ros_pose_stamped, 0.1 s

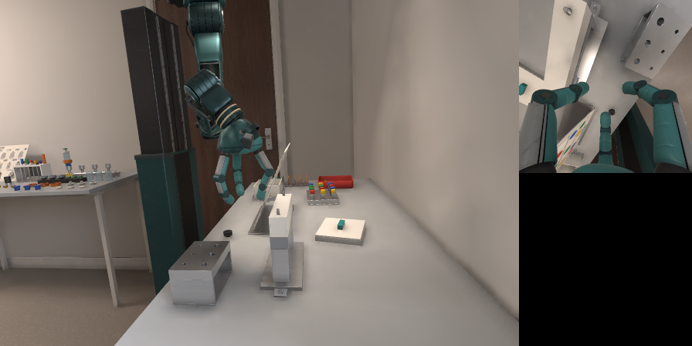R 266 -343 161, 0 0 -100, -100 3 0, 59, tips 0 -37 153, 33 19 152, -33 19 153. Base. Camera 460 -938 317, -25 95 -18, 97 24 -7
pose: {position: {x: 0.2662, y: -0.3431, z: 0.1610}, orientation: {x: -0.697, y: 0.717, z: -0.001, w: 0.000}}
gripper: {position: 0.0590}
thumb: {thumb_x: 0.0000, thumb_y: -0.0375, thumb_z: 0.1527}
index: {index_x: 0.0331, index_y: 0.0191, index_z: 0.1525}
middle: {middle_x: -0.0327, middle_y: 0.0189, middle_z: 0.1525}
base: {forward: 0.0000, left: 0.0000, turn_left: 0.000}

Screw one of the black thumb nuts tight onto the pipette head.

pose: {position: {x: 0.2273, y: -0.3345, z: 0.1279}, orientation: {x: -0.681, y: 0.732, z: -0.001, w: 0.000}}
gripper: {position: 0.0589}
thumb: {thumb_x: 0.0000, thumb_y: -0.0374, thumb_z: 0.1528}
index: {index_x: 0.0329, index_y: 0.0189, index_z: 0.1525}
middle: {middle_x: -0.0327, middle_y: 0.0182, middle_z: 0.1525}
base: {forward: -0.0001, left: 0.0000, turn_left: 0.000}
